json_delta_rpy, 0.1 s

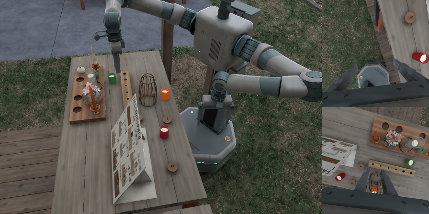R 664 -162 304, 2 -1 -100, -45 -89 0, 36. L 467 342 149, 0 1 -100, 74 -67 -1, 128. Base. Camera 1231 776 1065, -49 -52 -70, -74 68 2

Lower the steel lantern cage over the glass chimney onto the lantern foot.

{"right": {"position": {"x": -21.8, "y": 6.8, "z": -2.6}, "rotation": {"roll": -0.1, "pitch": 0.0, "yaw": -0.8}, "grip": 0.31}}
